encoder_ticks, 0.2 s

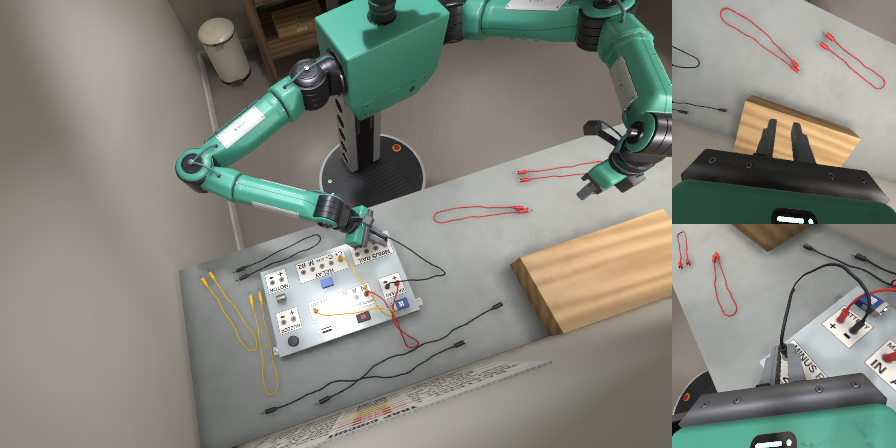R joints 85 78 -94 125 -93 38 -4, 531 -267 87, 45 55 -71, 77 -64 -1, 11. L joints 114 21 -101 60 -70 99 -142, 722 160 295, -1 0 -100, 0 100 0, 22. Torso joints 552. Base. Camera 813 -467 1033, -38 10 -92, 46 88 -10
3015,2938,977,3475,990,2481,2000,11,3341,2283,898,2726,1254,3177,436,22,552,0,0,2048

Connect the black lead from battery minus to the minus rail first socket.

3010,2939,975,3478,978,2474,2004,0,3341,2283,898,2726,1254,3177,436,22,552,0,0,2048
